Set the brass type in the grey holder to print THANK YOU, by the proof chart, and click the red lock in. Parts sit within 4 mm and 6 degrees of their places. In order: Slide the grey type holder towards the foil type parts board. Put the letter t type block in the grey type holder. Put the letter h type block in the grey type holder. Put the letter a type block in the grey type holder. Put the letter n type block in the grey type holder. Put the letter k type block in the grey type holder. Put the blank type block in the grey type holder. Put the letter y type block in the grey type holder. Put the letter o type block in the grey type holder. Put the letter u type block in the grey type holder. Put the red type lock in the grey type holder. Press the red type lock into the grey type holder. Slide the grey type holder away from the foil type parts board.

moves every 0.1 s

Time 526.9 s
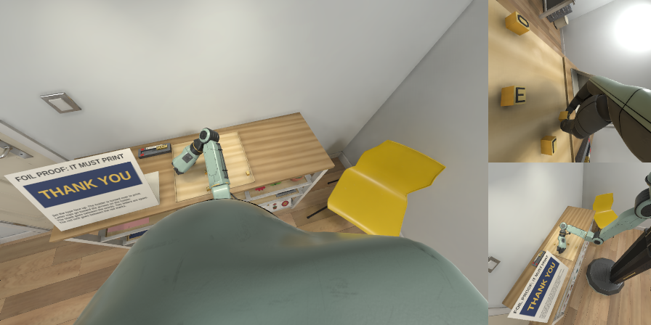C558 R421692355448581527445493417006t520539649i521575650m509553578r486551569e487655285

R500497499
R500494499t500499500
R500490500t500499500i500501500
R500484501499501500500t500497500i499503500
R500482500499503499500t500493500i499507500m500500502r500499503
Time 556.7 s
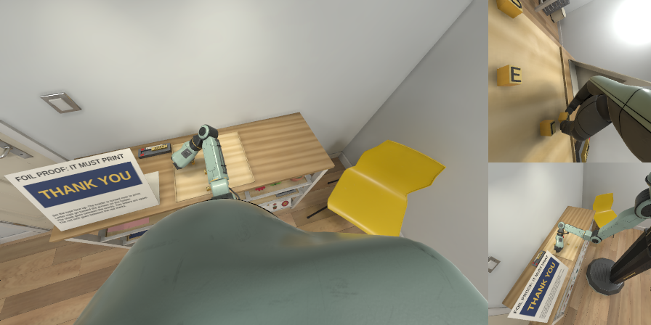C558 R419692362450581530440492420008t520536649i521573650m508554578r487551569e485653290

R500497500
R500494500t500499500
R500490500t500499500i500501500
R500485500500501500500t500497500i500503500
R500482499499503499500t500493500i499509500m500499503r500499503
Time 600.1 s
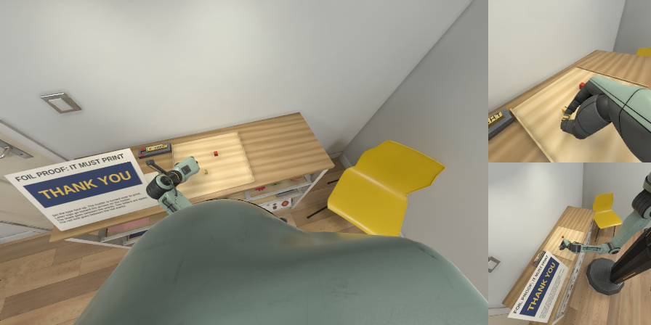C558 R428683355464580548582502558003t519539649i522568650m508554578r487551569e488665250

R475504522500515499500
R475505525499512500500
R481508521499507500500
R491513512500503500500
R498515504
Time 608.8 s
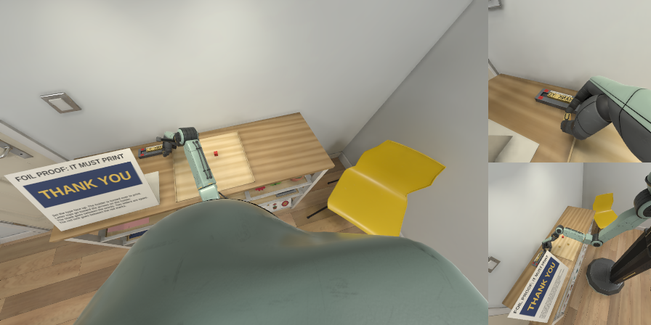C558 R397680373446580473467509594005t519539648i521574650m508552582r487549572e479654284

R455498514498507499500
R455500514498508499500m500501497r500501498
R457502513497507499500
R459503512498506499500m500501498r500501498
R465504511499506499500
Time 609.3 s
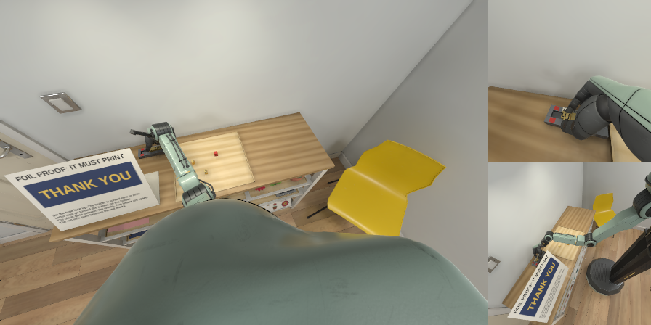C558 R373681381445580476479515597006t519539648i521574650m508554578r487550569e464644294

R473506508499504499500
R481507506499503500500
R488508504500502500500
R494507502
hold
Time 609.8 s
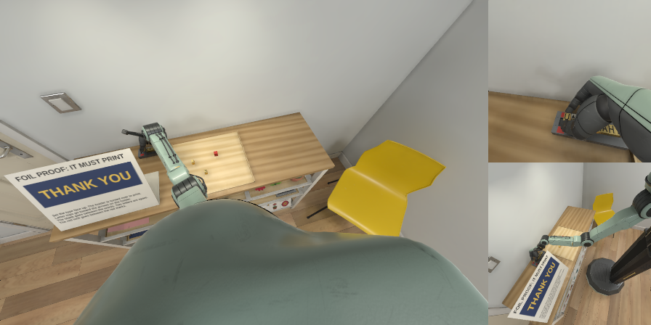C558 R365685383444580477482516597006t519539648i521574650m508554578r487551569e457638298

hold
R501500500
hold
R500503500
R500506501500501500500
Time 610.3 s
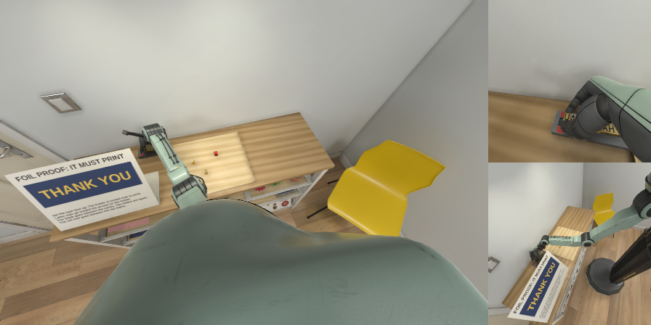C558 R365686384444580477483516597006t519539648i521574650m508554578r487551569e457638298

R500508501
R500508500500501500500
R500506500
R500504500
hold
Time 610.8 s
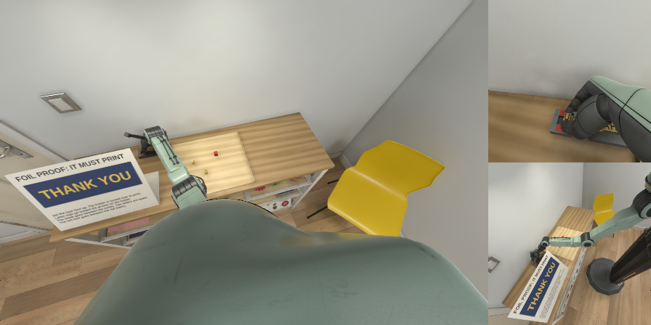C558 R365689384444580478484516597006t519539648i521574650m508554578r487551569e457638298

R500501501
R500501501501500501500t502505498
R501500500502500501500
R501500500504500501500
R501501499506500502500
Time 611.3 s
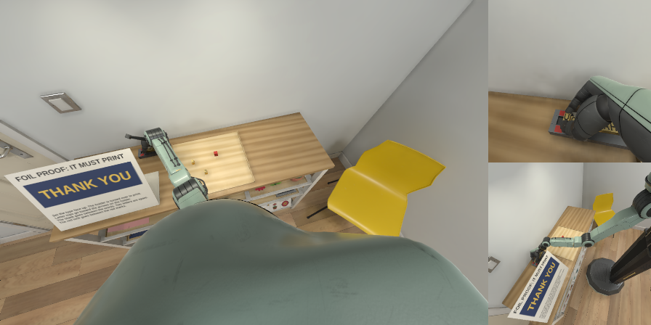C558 R365689384443580481483511598006t520538648i521573650m508554578r487551569e457639297

R502502498507500502500
R503501498507500502500
R502501498505500502500
hold
hold
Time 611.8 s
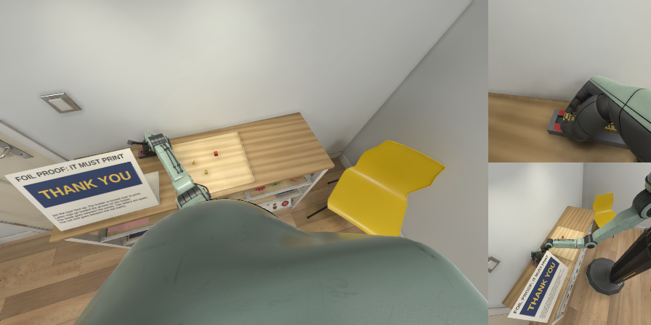C558 R366690383440579488483502599006t520538648i521573650m508554578r487551569e460644292

hold
Rt500503499i500497499
Rt500501500i500501500
Rt500499500
hold
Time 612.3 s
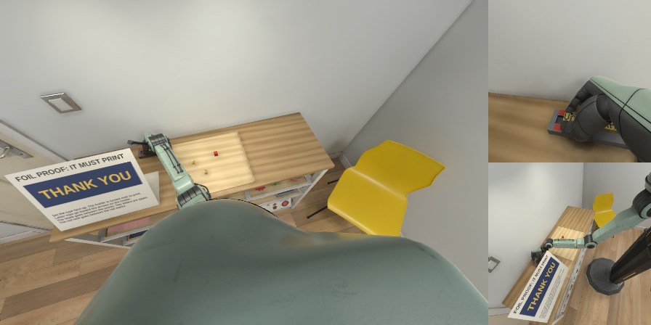C558 R366690384440579488483502599008t520537648i521575650m508554578r487551569e460644292

Rt500499500i500501500
Rt501499500
Rt500495500i499506500m500500501r500500501
Rt500491500i499510500m500499506r500499505
Rt499489501i498512500m500500505r500499506
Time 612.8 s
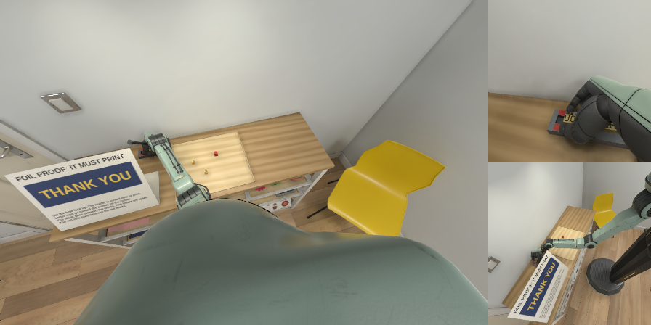C558 R366690384440579488483502599019t520530648i521582650m508553582r487550572e460644292

Ri498510500m499501505r500499507
Rt500497500m499501504r500499506
Ri500501500
Ri500498500m500500502
Rm500500502r500500501
hold
Rm500500502
R501499500m500499502
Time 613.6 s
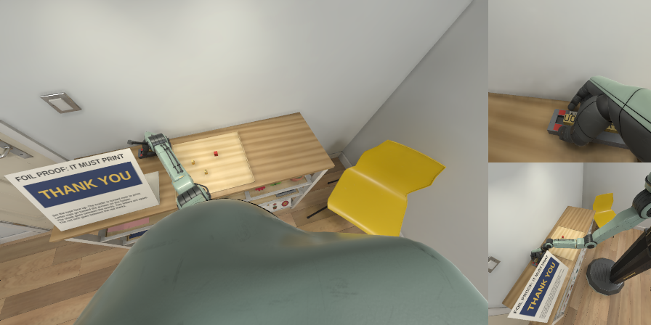C558 R366690383440579488483502599027t520525648i519588650m508553588r487549580e460644292

R501498500
R500495500
R500492500
R504489500500502500500
R512487499500506500500
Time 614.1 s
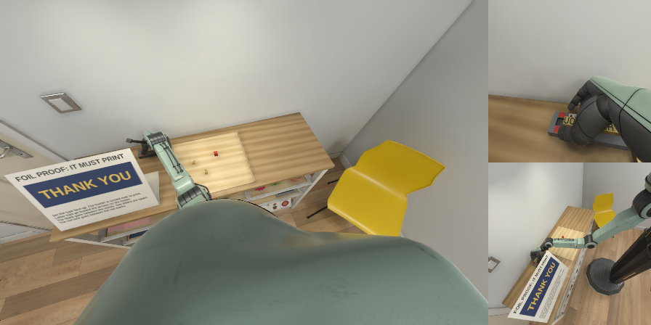C558 R367686383440579489485502599026t520525648i519588650m508552589r487549580e461644291

R520487497500511500500
R527491496500515499500
R532494496500517500500
R534496496500517500500
R534497496500518500500
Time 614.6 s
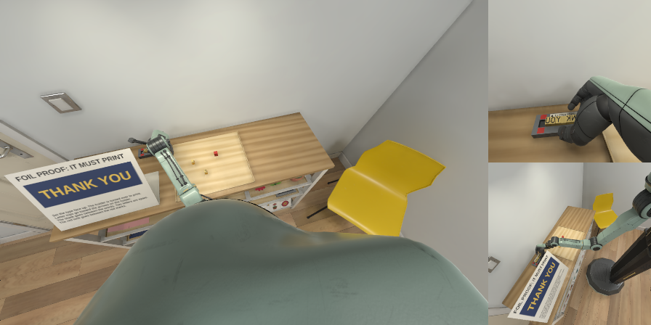C558 R382681383439579506512502599026t520525648i519588650m508552589r487549580e468653281

R534497496500518500500
R534498495500518499500
R534498495500518499500
R533499496499518500500
R534500496499518500500
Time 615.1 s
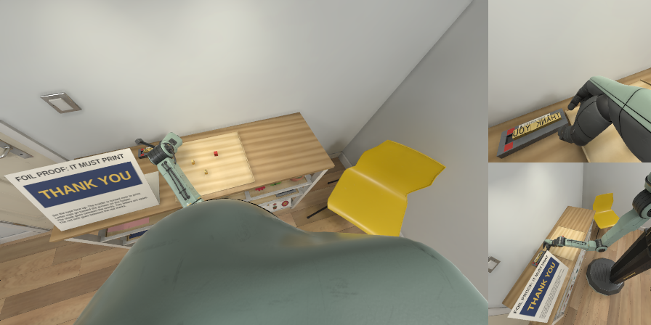C558 R401680381445579526546503589026t520525648i519588650m508552589r487549580e474658272

R534500496500518499500
R534500496500519499500
R535501496500519499500
R535501497500518499500
R535501497500518499500
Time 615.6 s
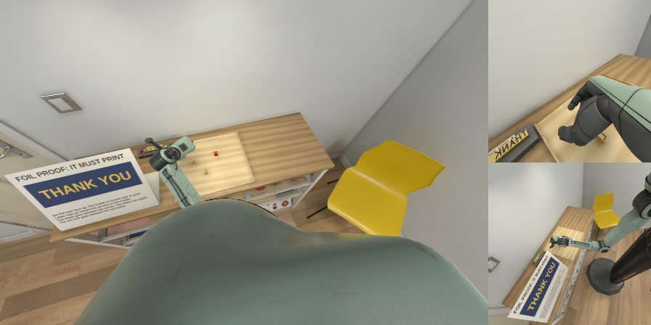C558 R421679379457579543573502568026t520525648i519588650m508552589r487549580e477661267

R535502497499519499500
R536502497499519500500
R536502498500519500500
R537504498500519499500
R538505497499518499500
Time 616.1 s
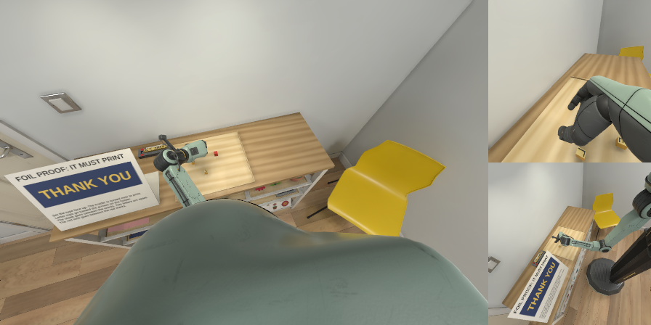C558 R442680378475579556592502538026t520525648i519588650m508552589r487549580e479661266

R538506497499517499500
R536507498500515499500
R530509498500511499500
R523511499500507500500
R514509499
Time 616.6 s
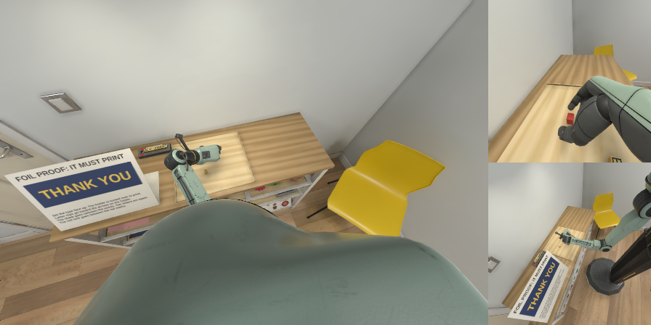C558 R460685377489579560599502515026t520525648i519588650m508552589r487549580e482662265

R505505500
R500501500
hold
hold
R504505501t500502500i500496500
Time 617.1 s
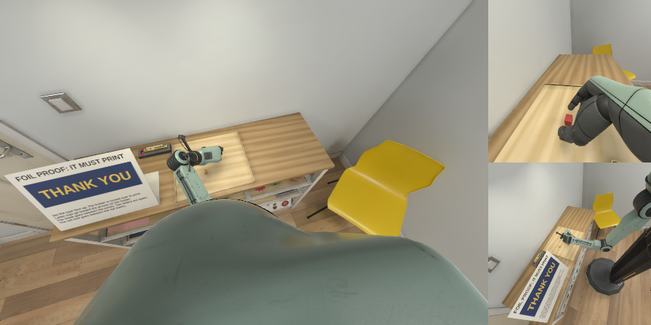C558 R462686377489579560599502515026t520525648i519588650m508552589r487549580e483662265

R507509502t500504500i501494500
R506511501i501494500
R503511500t500503500i501494500
R501508500t500503500i500494500
R501505500t500503500i500494500
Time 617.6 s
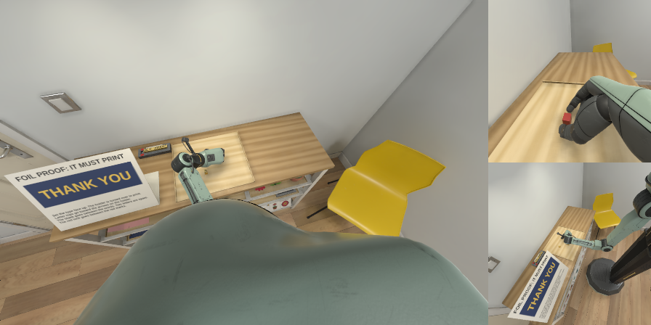C558 R464691378489579560599502515017t520530648i521579650m508552589r487549580e485663263

Rt499503500i500494500
R500501500t499504500i500494500
Rt500504500i501494500
Rt500504500i501494500
Rt500504500i501494500
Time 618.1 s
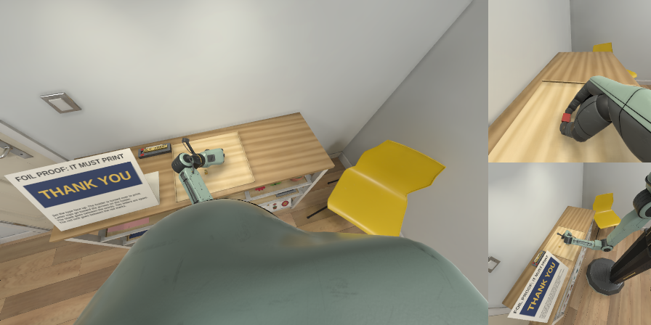C558 R464692378489579560599502515008t519534649i521571651m508553589r487549580e485663263

R500497500t500503499i500496498
R500493500t501506498i501493497m500500496r500500496
R498487500
R495482500499498500500t501508498i501493498m500500496
R487481501499493500500t501508499m500500496r500500497
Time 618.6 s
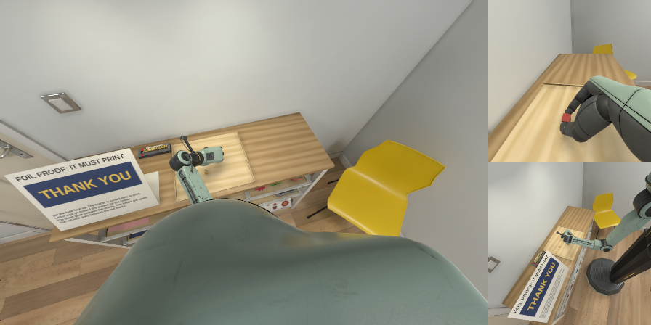C558 R463686377489580559599502516007t519535648i522569650m508553585r487549576e484663264

R476486502500487501500t501507499m500500496r500500497
R469491502500483501500
R466494501500481501500m500500496r500501497
R466495502499481502500
R466496503499482502500
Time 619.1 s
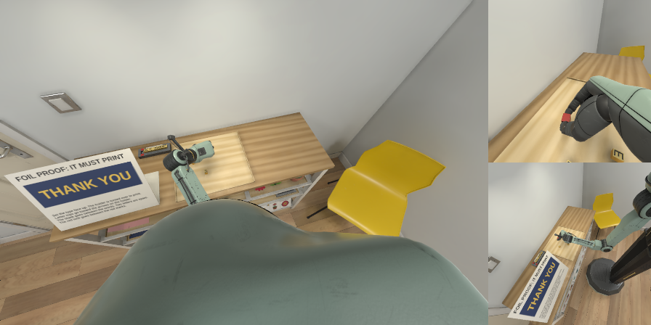C558 R446681378470580552589504545007t520535649i521570650m508553579r487550571e483663264

R465497503499482502500m500500499r500501498
R464498502499481502500
R465497502499481502500
R465498503499481502500
R464498504499481502500
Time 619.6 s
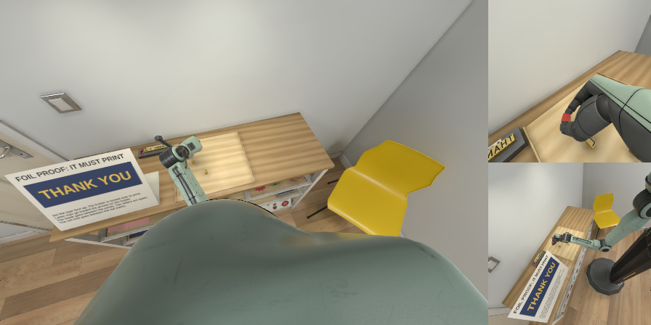C558 R425680379452580536568508573007t520535649i521570650m508553578r487550569e481661267

R464499504499482501500
R463499504499482501500
R463499503498481501500
R463499503498481501500
R462500504499482502500
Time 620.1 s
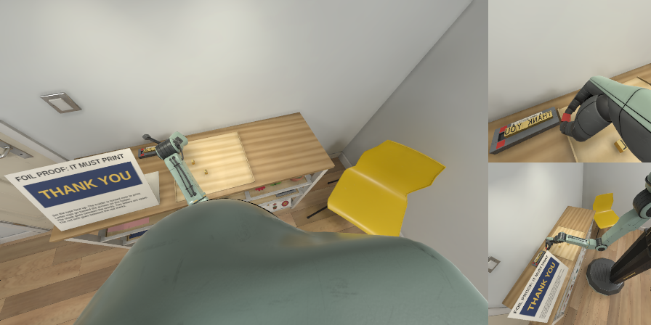C558 R404679380442580514538511592007t520535649i521570650m508553578r487550569e475658275

R461500504499482502500
R460500504498482501500
R459501504498482500500
R458502505498482500500
R459502504498483501500
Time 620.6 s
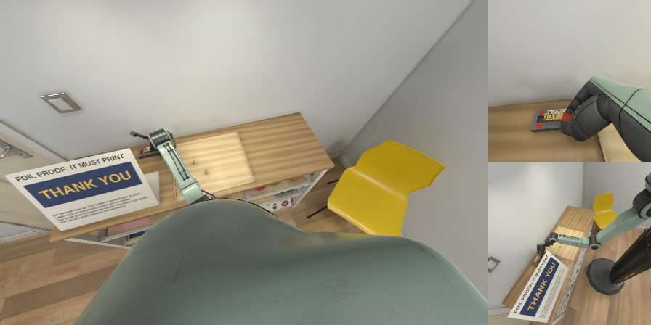C558 R381680382440580491504514599007t520535649i521570650m508553578r487550569e466649287

R462503504499485501500
R467503503499487500500
R472504502499491500500
R478505501500495500500
R485506501500497500500
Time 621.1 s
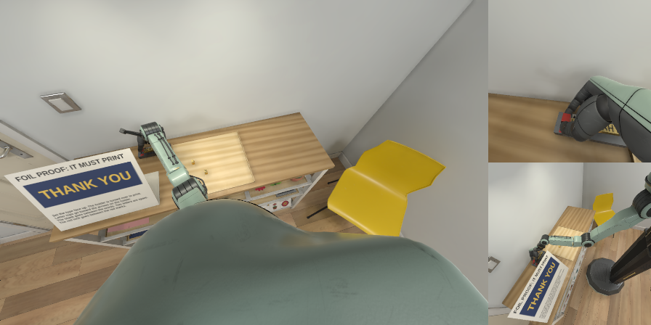C558 R364682382444579477483516597007t520535649i521570650m508553578r487550569e456638297

R491505500
R497503500
hold
hold
hold
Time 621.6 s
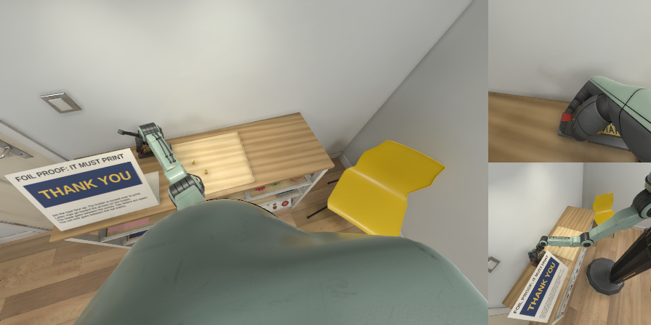C558 R361684382444579476482516597007t520535649i521570650m508553578r487550569e455636298

R500505502
R499509503
R500509503
R501507502
R501505500
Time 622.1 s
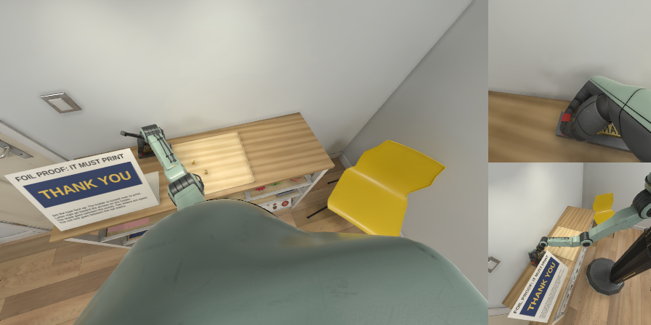C558 R362687383444579476482516597007t520535649i521570650m508553578r487550569e455635299

R501503500
R500501501
R499500502501500499500
R500500501502500500500
R500501499504500501500
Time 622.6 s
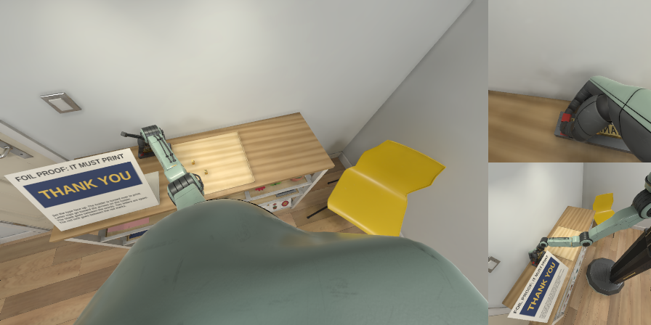C558 R362688384444580477482515597007t520535649i521569650m508553578r487550569e454635299

R500501498505500502500
R500502497506500502500
R501504497507500502500
R500504498506500502500
R500502498504500501500
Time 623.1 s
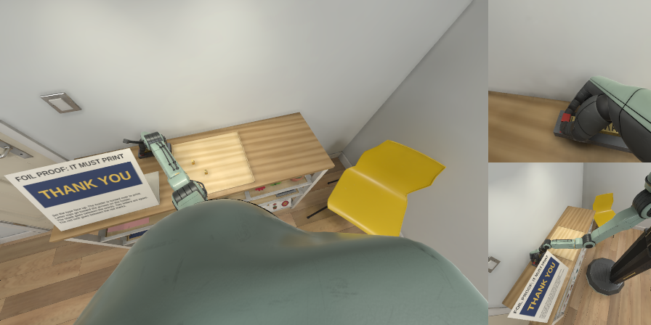C558 R362690383442580486481503598007t520535649i521569650m508553578r487550569e457641294

hold
hold
hold
Rt500504499i500497499
Rt499500500i500499500
